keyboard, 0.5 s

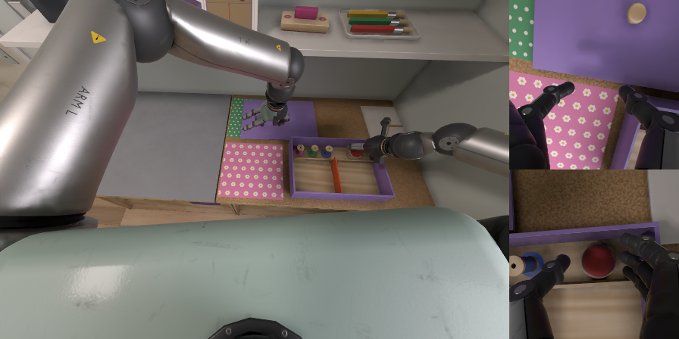R 430 584 385, 2 84 54, 100 0 -5, 60, tips 0 -39 145, 23 38 147, 0 39 147, -23 44 147. L 62 535 467, -3 96 29, 100 2 6, 54, tips 0 40 145, 23 -103 129, 0 -32 146, -23 -102 129. Base. Head -4 64. Camera 651, 0 90 44, 100 0 0

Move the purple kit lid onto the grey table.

R> r27 ring 0 -5 0 L> d17 f3 w40 i4 e9 x16 thumb 0 -4 -1 index 0 2 1 middle 0 6 -1 ring 0 2 1
